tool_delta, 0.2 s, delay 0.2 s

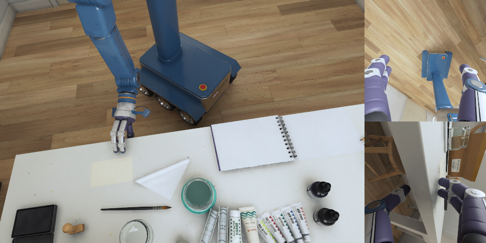R -246 680 275, -7 35 -93, -6 -93 -35, 52, tips 0 -37 145, 12 32 146, -12 31 145. L 480 243 895, 0 100 0, -62 0 -79, 126, tips 0 75 145, 12 -74 147, -12 -74 147. Camera 661, -7 88 47, 100 8 0

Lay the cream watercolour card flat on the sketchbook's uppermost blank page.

R493513544492527489504t500500500i500504501m500504501 L500500500500500500500
